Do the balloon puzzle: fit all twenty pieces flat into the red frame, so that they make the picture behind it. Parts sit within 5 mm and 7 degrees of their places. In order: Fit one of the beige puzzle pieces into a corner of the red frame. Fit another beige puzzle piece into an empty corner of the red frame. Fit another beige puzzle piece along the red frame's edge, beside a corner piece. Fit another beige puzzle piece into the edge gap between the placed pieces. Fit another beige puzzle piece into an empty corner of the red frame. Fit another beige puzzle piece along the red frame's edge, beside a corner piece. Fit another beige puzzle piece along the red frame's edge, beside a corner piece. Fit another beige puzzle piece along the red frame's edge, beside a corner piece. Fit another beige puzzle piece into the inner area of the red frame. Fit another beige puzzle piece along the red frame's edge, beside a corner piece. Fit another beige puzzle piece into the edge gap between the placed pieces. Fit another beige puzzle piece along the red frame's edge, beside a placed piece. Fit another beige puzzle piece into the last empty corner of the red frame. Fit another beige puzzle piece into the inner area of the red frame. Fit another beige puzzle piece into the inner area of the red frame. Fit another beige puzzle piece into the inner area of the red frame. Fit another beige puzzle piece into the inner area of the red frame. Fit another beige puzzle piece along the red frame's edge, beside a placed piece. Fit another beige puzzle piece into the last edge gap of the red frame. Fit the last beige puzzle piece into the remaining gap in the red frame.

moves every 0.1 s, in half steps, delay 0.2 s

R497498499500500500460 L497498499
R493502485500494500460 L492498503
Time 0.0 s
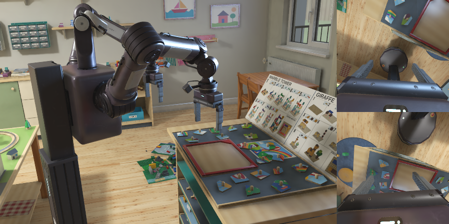C519 R533605519500600500445500584110e482522464 L479603607500600500555500416110e404505626

R490508462500482500460 L485500502e494504513
R483516433500470500500 L476500503e490506525
R477522408499458498460 L468500506e484508531
R474528393499450498460 L462498508e479512535
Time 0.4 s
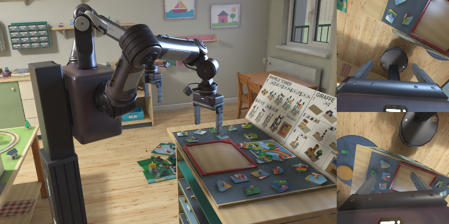C519 R531607511499600500435499576085e477524459 L476603608500600500555500416110e402505629

R474530384500448500460e425506472 L460498509e479514537
R474528381498448501468 L460500509e479514537
R472528382497446499500e436512482 L460500509e480516536
R474530381499446498500e442518483 L460500509e479520537
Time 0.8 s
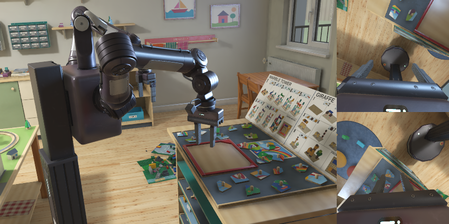C519 R526614486499600501411499546027e461526452 L468603609500600500555500416110e397508637

R473530380499446498500e449520483 L462500508e479520535
R473528380497446499500e460514490 L462500508e479522535
R474528381497446499500e469518489 L462500508e479524535
R474528381497446499500e477512493 L460500509e479526535
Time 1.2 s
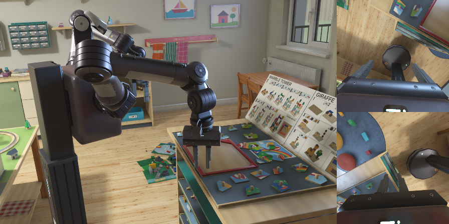C519 R520621460500600501400500506024e449531448 L460603611500600500555500416110e392513645

R474528381497446499500e486504497 L460498509e479526535
R476528387497448499500e492512491 L462500508e482526531
R477526396499454498500e501512490 L467500507e481522522
R482520416499462498500e508504497 L473500506e479512511
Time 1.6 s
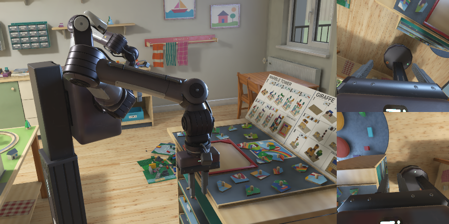C519 R515628435500600501406500466024e445534446 L452603613500600500555500416110e387519653

R487512442497474499500 L481498503e482504502
R492504469497484499500 L488498503500500500500e489500498
R497500488 Le494498499
hold
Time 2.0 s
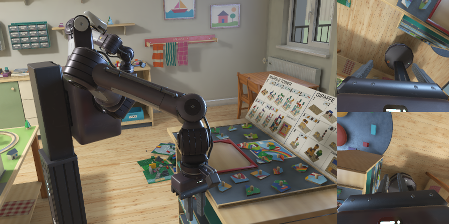C519 R512632421500600500415500447024e446534446 L448603614500600500555500416110e383521654

hold
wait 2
R497496502 L496500500
L494500502
R496496500
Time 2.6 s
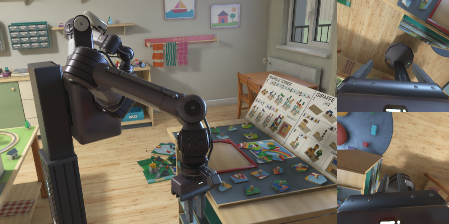C519 R512632421500600500415500447024e446534446 L448603614500600500555500416110e382521654

hold
hold
hold
B502502502
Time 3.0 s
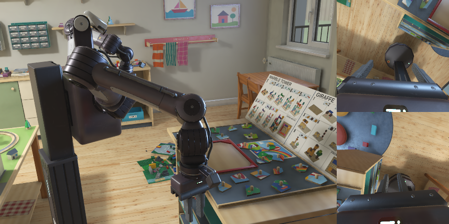C519 R512631421500600500415500447024e446534446 L448603614500600500555500416110e382521654

B507509505
B514518511
B521528516
B527536521
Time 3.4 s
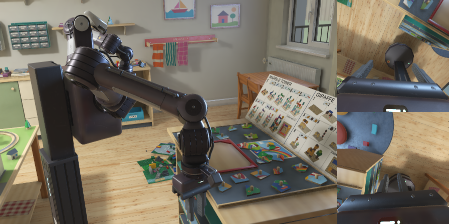C519 R514632426500600500416500445024e448534452 L447603618500600501556501417110e380521659

B532542524
B535546527
B537550529
B538551531
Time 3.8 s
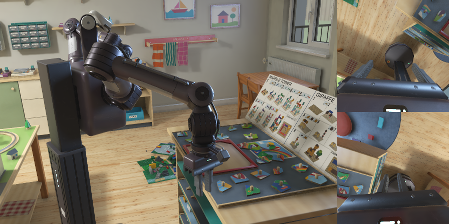C519 R524631458500600500420500439024e456534477 L443603645500600500562500422110e373521679

R496498500 B539551531
L496498500 B537550530
B534546527
B531541524
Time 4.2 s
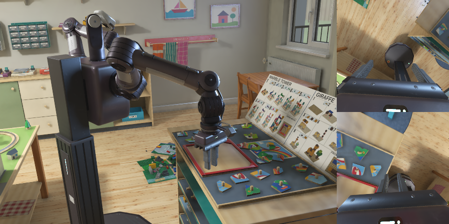C519 R533631498500600500427500432024e463534510 L435603676500600500569500428110e363521703

B527535521
B521528517
B514519511
B508509506
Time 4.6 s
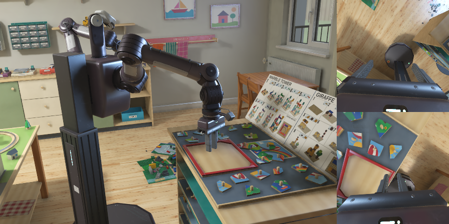C519 R537631527500600500431500427024e467534534 L427603698500600500574500432110e353521720

hold
hold
hold
hold
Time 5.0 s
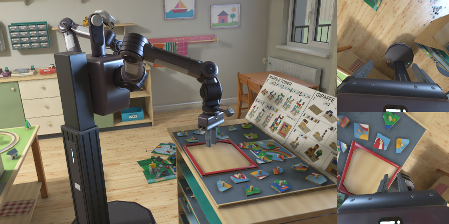C519 R537631530500600500432500427024e467534538 L426603700500600500574500433110e352521722

hold
hold
hold
hold
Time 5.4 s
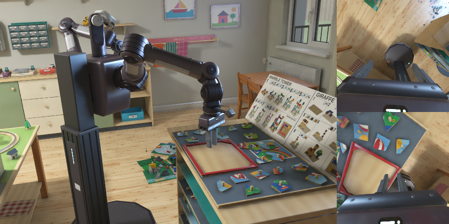C519 R538631531500600500432500427024e467534538 L426603700500600500574500433110e352521722

hold
R497508499e500510500 L497510499e500510500
R497524502e500526500 L497526502e500526500
R497540502e502540499 L497540502e501538502
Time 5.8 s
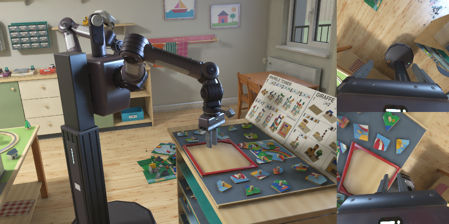C519 R538632530500600500432500427024e467535538 L426604700500600500574500433110e352522722

R498548501e503544498 L497548499e505542504
R499546498e503544498 L497548499e505542504
R496538498e500540500 L497540499e500540500
R496530500e497536502 L497530499e498538497
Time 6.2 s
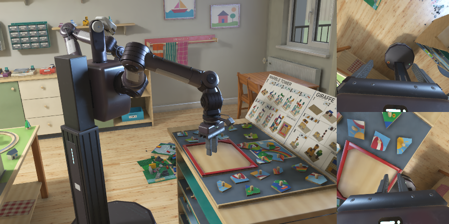C519 R538642531500600500432500427024e468544538 L426614700500600500574500433110e353531723

R496514500e498526504 L497516499e497528495
R497502499 Le498510497
hold
hold
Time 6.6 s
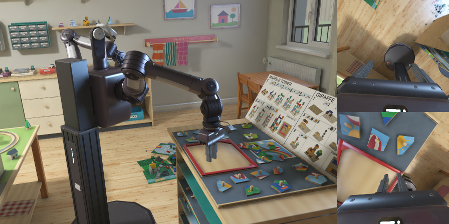C519 R537647531500600500432500427024e467549538 L426618700500600500574500433110e352537722

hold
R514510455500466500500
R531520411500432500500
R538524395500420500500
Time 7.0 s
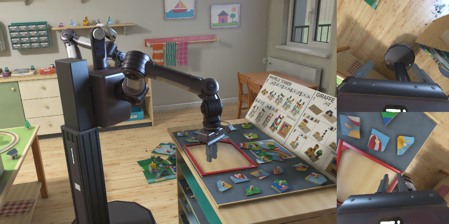C519 R539647527500600500440500420024e470549538 L426618700500600500574500433110e352536722

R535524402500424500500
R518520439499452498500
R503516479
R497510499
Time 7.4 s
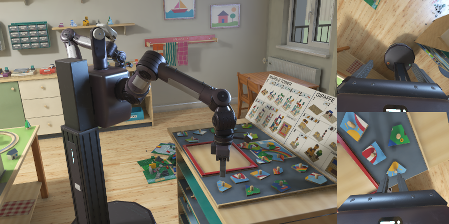C519 R546653508500600500486500401024e483551541 L426618700500600500574500433110e352536722

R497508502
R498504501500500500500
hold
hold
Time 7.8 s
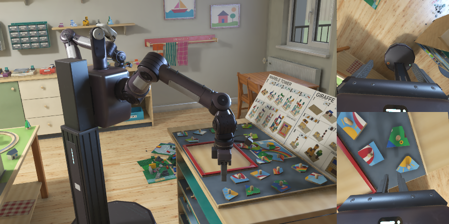C519 R546655508500600500487500401024e483552540 L426618700500600500574500433110e352536722

hold
R504486476500490500500
R511476450500480500500
R515482441500476500500
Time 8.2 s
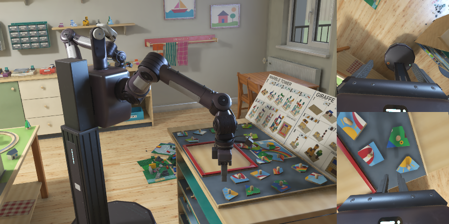C519 R547654506500600500490500401024e484552541 L426618700500600500574500433110e352536722

R513496446500478500500
R507508467500486500500
R501514490
R497510499
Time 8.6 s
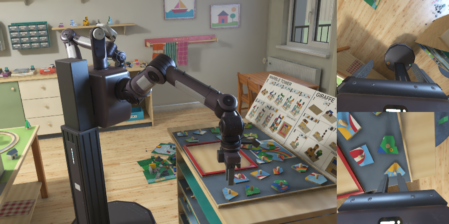C519 R550653495499600500505500400024e491555543 L426618700500600500574500433110e352536722

R497506502
R498504501
hold
hold
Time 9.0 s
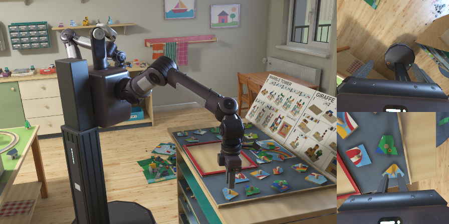C519 R550655495500600500505500400024e492556542 L426618700500600500574500433110e352536722

hold
R497514499
R496528498499500498495
R497526499
R497514499
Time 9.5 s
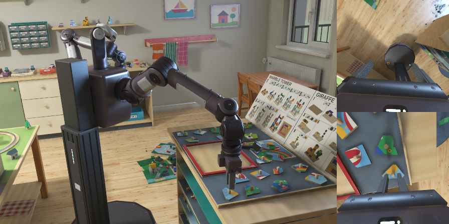C519 R550658495500600500505500400024e492558541 L426618700500600500574500433110e352536722

hold
hold
R497498499502500499481
hold
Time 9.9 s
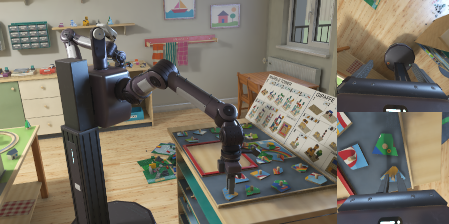C519 R550661495500600500505500400019e492559541 L426618700500600500574500433110e352536722

hold
hold
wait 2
R498478501
R498458504500502500500
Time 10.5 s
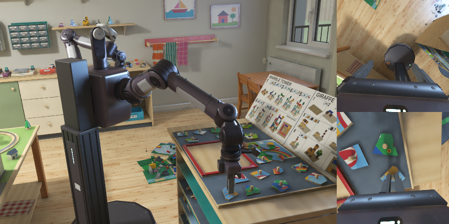C519 R550661495500600500505500400011e492559541 L426618700500600500574500433110e352536722

R499452524500516500500
R503460553500532500500
R508472583500550500500
R510486605500564500500e471496488
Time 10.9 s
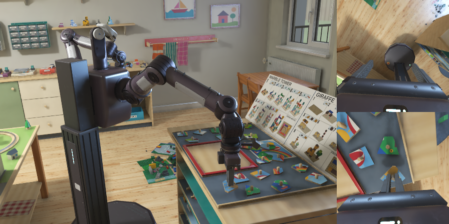C519 R550652500500600500493500400011e489553542 L426618700500600500574500433110e352536722

R511494618500570500500
R514496622503572501500
R512498623503574501500
R513500625500576500500
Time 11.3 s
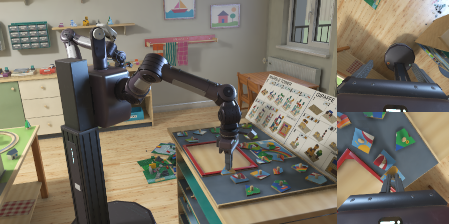C519 R553650525500600500445500417011e483554539 L426618700500600500574500433110e352536722

R513498625500576500500
R513498625502576499500e531512508
R513498625503576501500e542498521
R512498623503576501500e549498528
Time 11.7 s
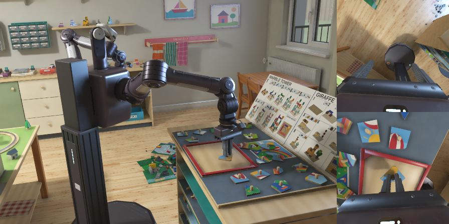C519 R557650553501600499408500460011e487558539 L426618700500600500574500433110e352536722

R512498623502576499500e554500532
R512500623500574500500e557496542
R511500614502570499500e557496544
R509500599502562499500e552506540
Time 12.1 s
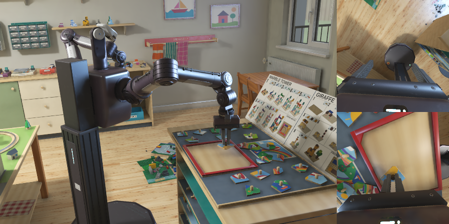C519 R560650580500600499401500516011e498557546 L426618700500600500574500433110e352536722

R507504574502548499500e539508532
R503512550503532501500e530514521
R502516525502516499500
R500518507
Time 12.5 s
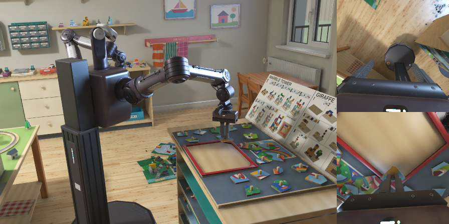C519 R562652598500600500414500550011e507559553 L426619700500600500574500433110e352536722

R497514499
R496508498
R497504499
R497502499
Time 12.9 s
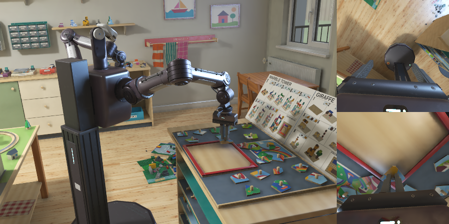C519 R562655598501600500415500552011e508561553 L426618700500600500574500433110e352536722

hold
hold
hold
R495500496
R494502494
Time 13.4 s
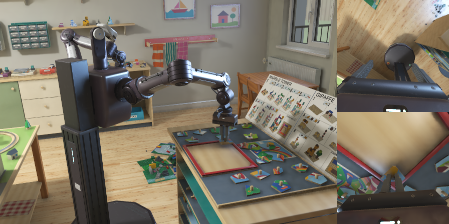C519 R562656598501600500415500552011e509561553 L426618700500600500574500433110e352536722

hold
R497502499
R497506499
R497510499
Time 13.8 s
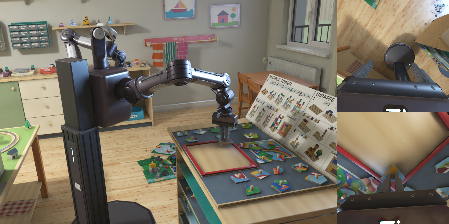C519 R562657598501600500415501552011e508561553 L426618700500600500574500433110e352536722

R499508503
R502506503500500500513
hold
hold
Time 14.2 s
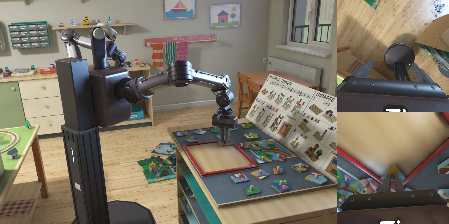C519 R562659598500600500415500552011e509562553 L426618700500600500574500433110e352536722

hold
hold
hold
R498476501
R501460502500498500500
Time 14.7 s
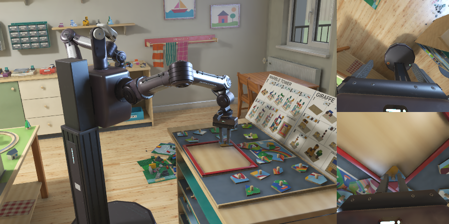C519 R563659598500600500415500552024e510563553 L426618700500600500574500433110e352536722

R516468511500490500500e508480523
R536486522500480500500e526480545
R556496536500470500500e540486562
R570498543500462500500
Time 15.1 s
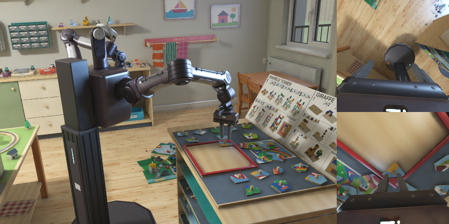C519 R566653600500600500412500547024e511559558 L426618700500600500574500433110e352536722

R576500549500456500500
R581498553500454500500
R581498553500454500500
R580498551501456497500
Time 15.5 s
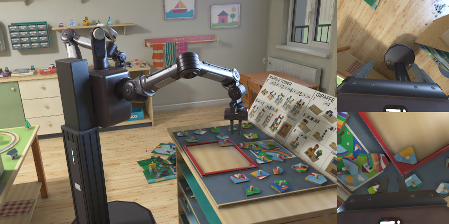C519 R582653610499600500402500519024e521556578 L426618700500600500574500433110e352536722

R567498542501462497500
R547498529502472499500
R527502516502484499500
R510508505499494498500
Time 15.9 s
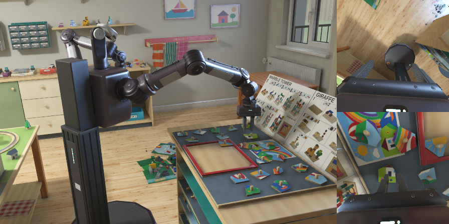C519 R598653621499600500401499488024e527560598 L426619700500600500574500433110e352536722

R500512500499498498500
R497510499
R496504498
hold
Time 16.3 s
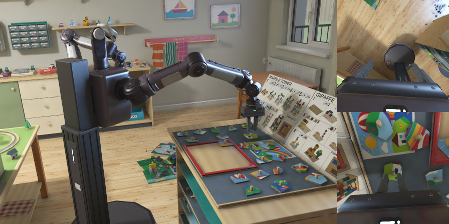C519 R601656622500600500401500483024e528562600 L426618700500600500574500433110e352536722

R497498499
hold
hold
R497510499
R497524499500500500495
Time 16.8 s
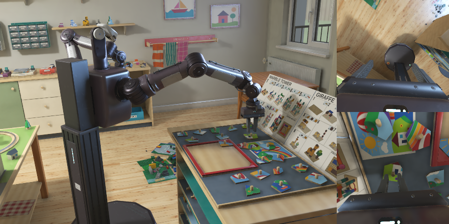C519 R601656622500600500401500483024e528562600 L426618700500600500574500433110e352536722

R499522498
R499510498
R496502498
hold
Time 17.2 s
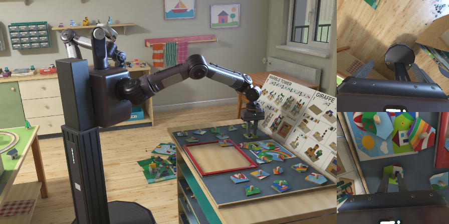C519 R601661622500600500401500483019e529565600 L426618700500600500574500433110e352536722

hold
R496498500500500500481
hold
R497500499
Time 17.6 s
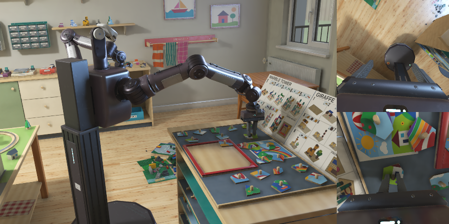C519 R601661622500600500401500483011e529565600 L426618700500600500574500433110e352536722

hold
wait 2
R497478499
R494458499500498500500
R476452492501484497500
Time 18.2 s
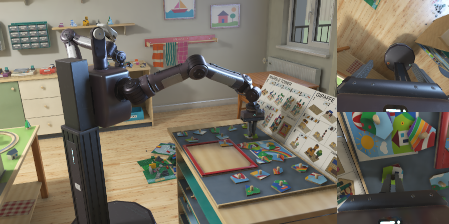C519 R601660622500600500401500483011e528564600 L426619700500600500574500433110e352536722

R450458482499468498500
R426470469500452500500
R410484463500438500500
R398494459500430500500e451450431
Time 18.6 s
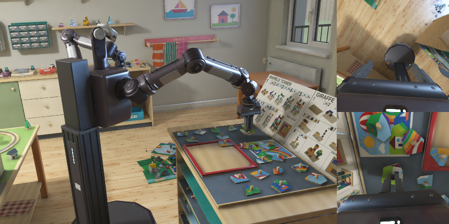C519 R592651618501600500408501461011e523553590 L426618700500600500574500433110e352536722

R393496459498426501500
R392496457498426501500
R392496457498426501500e441468441
R392498457499426503500e440482432
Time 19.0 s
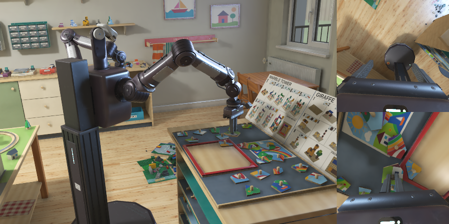C519 R569651609501600500442501418011e510543574 L426618700500600500574500433110e352536722

R392498457499426503500e439492430
R394498456500426500500e436504425
R394498456500426500500e432516420
R401498461498430501500e435524428
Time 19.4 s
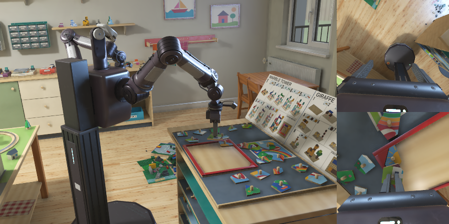C519 R546651599501600500495501400011e495541558 L426618700500600500574500433110e352536722

R415500467498440501500e438528440
R434504475498454501500e455528455
R456510483500470500500e473524470
R477518491500486500500e497522481
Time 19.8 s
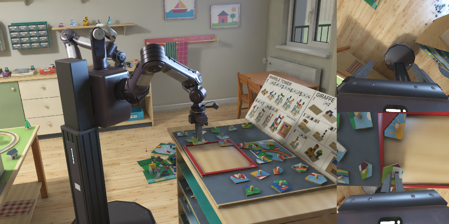C519 R527651592500600500540500408011e481546544 L426618700500600500574500433110e352536722

R493522497e512522490
R500518500e517516496
R499510498500500500500
hold
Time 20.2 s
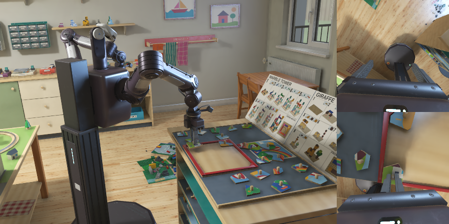C519 R525656591500600500546500411011e482551541 L426619700500600500574500433110e352536722

hold
R498498501
hold
hold
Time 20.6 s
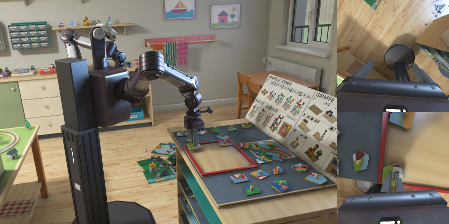C519 R525656591500600500546500411011e482551541 L426618700500600500574500433110e352536722

hold
R498502501
R498506501
R498508501
R498510501
